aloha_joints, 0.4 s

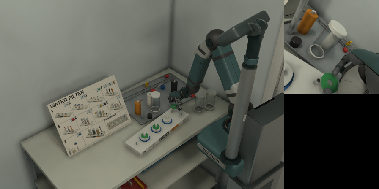R joints 0 29 137 -23 0, 495 18 69, 1 0 -100, 100 1 1, 19, tips 17 22 107, 17 70 108, 6 44 65. Torso joints 691. Base. Camera -696 1084 1378, 65 -46 -61, -58 -81 -1
[-0.007, 0.513, 2.386, -0.409, 0.002, 0.20, 0.017, 0.022, 0.107, 0.017, 0.070, 0.108, 0.006, 0.044, 0.065, 0.691, 0.000, 0.000, 0.000]

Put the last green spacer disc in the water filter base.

[-0.182, 0.444, 2.470, -0.421, 0.005, 0.05, 0.017, 0.024, 0.105, 0.017, 0.065, 0.106, 0.006, 0.044, 0.065, 0.691, 0.000, 0.000, 0.000]
